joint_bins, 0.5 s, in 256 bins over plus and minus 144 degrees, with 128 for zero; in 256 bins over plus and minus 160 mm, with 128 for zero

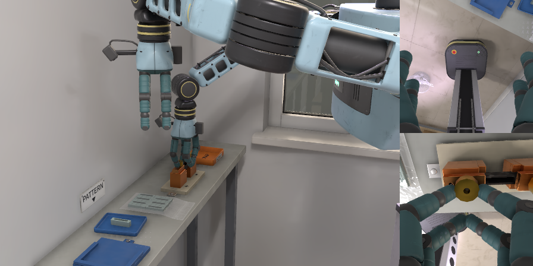R joints 89 80 -120 94 88 -60 130, 405 -462 84, 0 1 -100, -43 -90 0, 18, tips 18 -16 130, 19 18 131, -19 5 127, -19 -6 127. L joints 103 13 -88 78 -78 97 -23, 484 1 360, 0 0 -100, 0 -100 0, 112, tips 19 66 131, 19 -66 131, -19 -66 131, -19 66 131. Torso joints 787. Base. Camera 478 938 618, -8 -95 -30, -100 8 1

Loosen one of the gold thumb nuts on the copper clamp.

130 127 125 124 131 128 67 7 129 129 127 128 127 127 128 127 127 128 130 127 128 128 128 128 128 128 128 255 128 128 128 128 128 128 128 128 128 128 128 128 128 128 128 128
